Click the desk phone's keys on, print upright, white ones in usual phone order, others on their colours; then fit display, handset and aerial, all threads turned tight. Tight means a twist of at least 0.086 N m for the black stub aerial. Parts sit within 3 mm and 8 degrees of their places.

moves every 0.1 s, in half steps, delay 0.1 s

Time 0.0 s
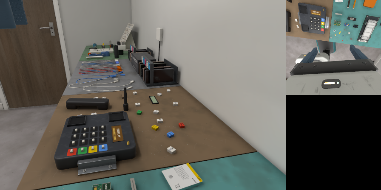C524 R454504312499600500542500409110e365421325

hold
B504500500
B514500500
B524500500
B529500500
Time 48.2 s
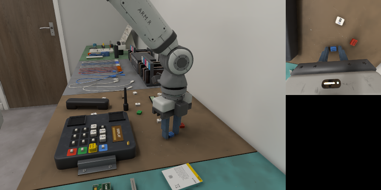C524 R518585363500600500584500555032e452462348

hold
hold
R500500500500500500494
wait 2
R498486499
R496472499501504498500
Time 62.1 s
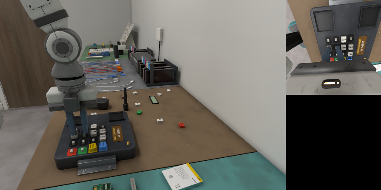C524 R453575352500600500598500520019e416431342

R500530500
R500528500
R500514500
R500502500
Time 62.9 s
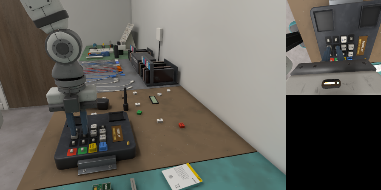C524 R453575352499600500598501520019e416431342

R513480505501500498509
R535480510501502498500
R560486517
R589492526500504500500
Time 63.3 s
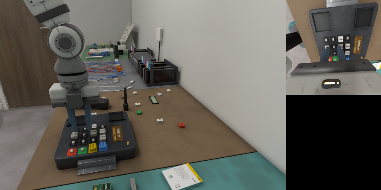C524 R456572353500600500598499519028e414431342

R605494532500504500500
R615496535500504500500
R617498536500504500500
R619500537500504500500
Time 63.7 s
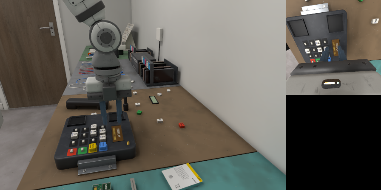C524 R478570360500600500599500517028e425437345

R619500537501504498500
R617504536501504498500
R615508535500504500500
R610514536500504500500
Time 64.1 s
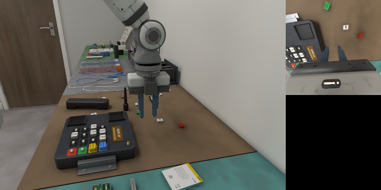C524 R503570367500600500599500514028e438448349

R599520532501504498500
R578526524501504498500
R556530516501504498500
R533528510
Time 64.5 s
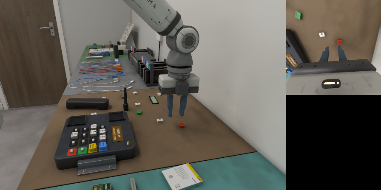C524 R524575374499600500599501511028e451463353

R513522505
R504510501
hold
R500500500
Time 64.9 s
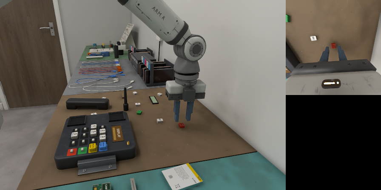C524 R529579375500600500600500510028e455469354

hold
R500502500
R499512502500498500500
R499524504500496500500
R499528502500496500500
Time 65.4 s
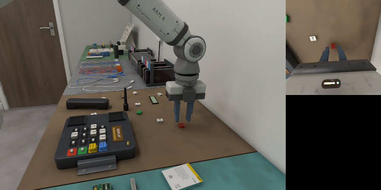C524 R529581376500600500599500511028e456470355

R500522500
hold
hold
R500500500500500500484
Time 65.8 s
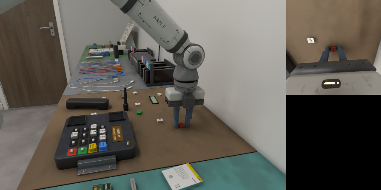C524 R529585376500600500599500512028e456472355

hold
hold
hold
R498498499500500500495
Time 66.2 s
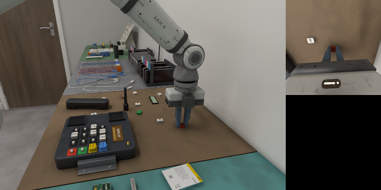C524 R529585376500600500599500512015e456472355

hold
R500500500
hold
hold
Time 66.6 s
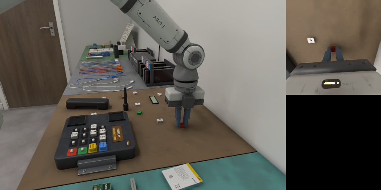C524 R529585376500600500599500512015e456472355

R498486499
R494472498500506500500
R480456491500534500500
R461446479500566500500
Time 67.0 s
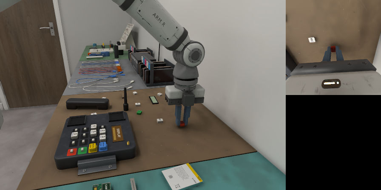C524 R528583376500600500599500510015e455470355

R431446462500594500500
R401456449500610500500
R385470441502616501500
R378482437501616503500
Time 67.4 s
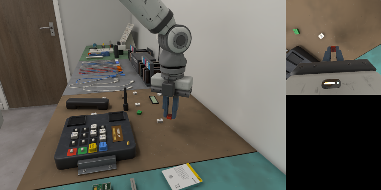C524 R514572368501600500586499449015e445454350

R376492436501618503500
R376496438501618503500
R376500436499618502500
R378502437499618502500
